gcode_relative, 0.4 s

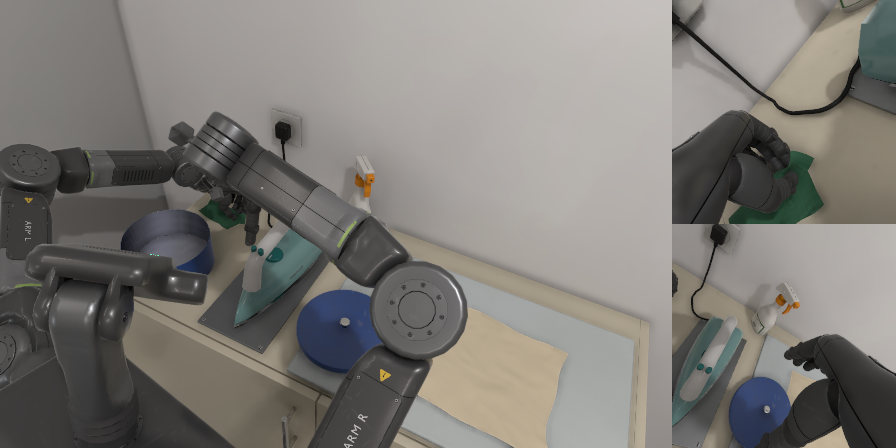R 429 82 298, 0 0 -100, 100 0 0, 96, tips 15 -12 123, 21 106 124, 4 106 125, -13 107 122, -28 104 102. L 624 393 1, 3 0 -100, -98 22 -3, 6, tips 16 -37 122, 21 -58 124, 4 -59 124, -13 -57 122, -28 -59 109. Camera -12 -327 836, 62 41 -68, 58 -81 4

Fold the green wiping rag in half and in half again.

T1 G91 G1 X0.1 Y-0.1 Z0.0
T2 G91 G1 X0.5 Y-0.1 Z0.5 A0.0 B0.0 C0.0 S0.0
T2 M100 (thumb) -0.4 -1.4 -0.7
T2 M100 (index) 0.0 1.6 -0.8
T2 M100 (middle) 0.0 2.5 0.1
T2 M100 (ring) 0.0 2.0 0.0
T2 M100 (little) 0.0 1.7 0.0
